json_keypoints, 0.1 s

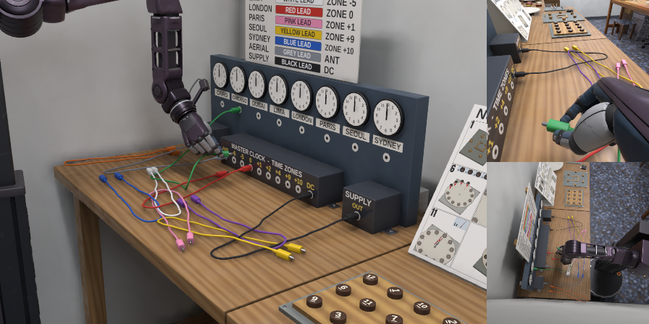R 18 -576 91, -12 -62 -78, -95 29 -8, 3, tips 13 28 104, 13 49 105, 6 38 53, -8 34 48, -18 35 44. Base. Camera -1225 -128 492, 88 -36 -31, -38 -93 0
{"arm": {"points": [32.6, -501.4, 184.3, 29.2, -578.8, 92.0, 7.6, -572.2, 90.1], "thumb": [12.8, 28.3, 104.1], "index": [13.3, 49.1, 105.2], "middle": [5.5, 38.1, 53.4], "ring": [-8.0, 34.4, 48.0], "little": [-18.2, 34.6, 43.6]}, "base": [0.0, 0.0, 0.000]}

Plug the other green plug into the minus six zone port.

{"arm": {"points": [74.4, -484.4, 189.0, 86.0, -560.9, 96.8, 66.2, -558.5, 94.5], "thumb": [14.8, 43.3, 98.6], "index": [16.2, 34.0, 98.6], "middle": [5.5, 38.0, 53.0], "ring": [-8.0, 34.5, 47.8], "little": [-17.9, 34.8, 43.3]}}
